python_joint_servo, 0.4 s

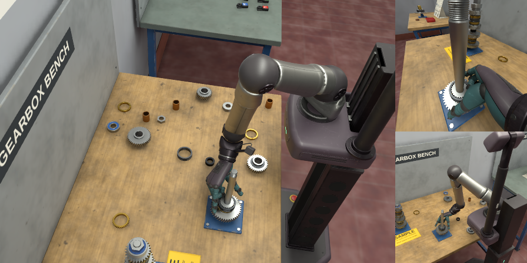R joints -39 62 -18 124 -56 -64 56, 313 274 89, -40 41 -82, 71 70 0, 70, tips 15 -12 123, 15 103 124, 6 44 74, -10 40 65, -22 40 56. Torso joints 805. Base. Camera 389 967 1236, 4 -65 -76, -99 -14 6
arm.servo_j([-0.684, 1.076, -0.312, 2.166, -0.974, -1.125, 0.978])
arm.gripper.move(0.070)
arm.move_thumb(0.015, -0.012, 0.123)
arm.move_index(0.015, 0.103, 0.124)
arm.move_middle(0.006, 0.044, 0.074)
arm.move_ring(-0.010, 0.040, 0.065)
arm.move_little(-0.022, 0.040, 0.056)
torso.move(0.805)
base.move(0.000, 0.000, 0.000)

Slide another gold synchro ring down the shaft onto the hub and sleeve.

arm.servo_j([-0.668, 1.035, -0.334, 2.175, -1.026, -1.121, 1.008])
arm.gripper.move(0.054)
arm.move_thumb(0.015, 0.001, 0.124)
arm.move_index(0.015, 0.092, 0.125)
arm.move_middle(0.006, 0.043, 0.074)
arm.move_ring(-0.010, 0.040, 0.066)
arm.move_little(-0.021, 0.039, 0.060)
